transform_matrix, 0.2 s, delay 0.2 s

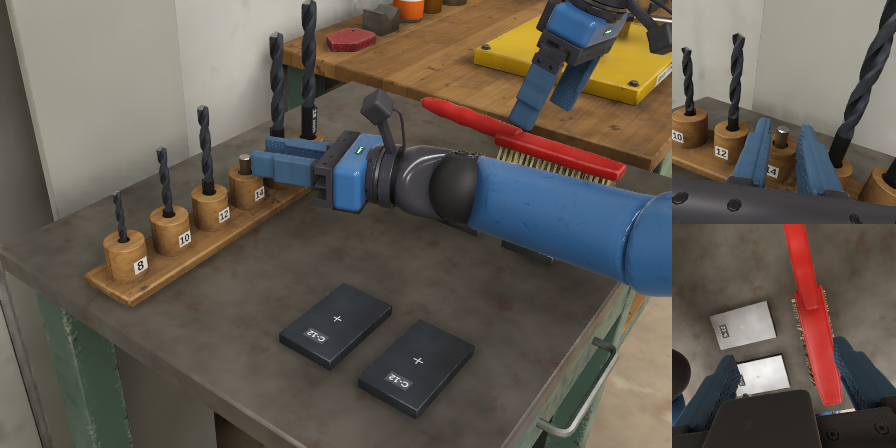R 505 -102 984, 24 6 -97, -7 -99 -8, 94. L 724 138 938, 95 30 -4, 30 -96 0, 28. Camera 239 667 1308, 50 -68 -54, -80 -61 3
right matrix: 0.969 -0.072 0.238 0.505 -0.089 -0.994 0.060 -0.102 0.232 -0.080 -0.969 0.984; gripper: 0.094
left matrix: 0.036 0.296 0.954 0.724 0.016 -0.955 0.296 0.138 0.999 0.004 -0.039 0.938; gripper: 0.028

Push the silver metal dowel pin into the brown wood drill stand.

right matrix: 0.968 -0.072 0.239 0.504 -0.089 -0.994 0.060 -0.102 0.233 -0.079 -0.969 0.984
left matrix: 0.029 0.297 0.954 0.661 0.009 -0.955 0.297 0.119 1.000 0.000 -0.030 0.976; gripper: 0.060
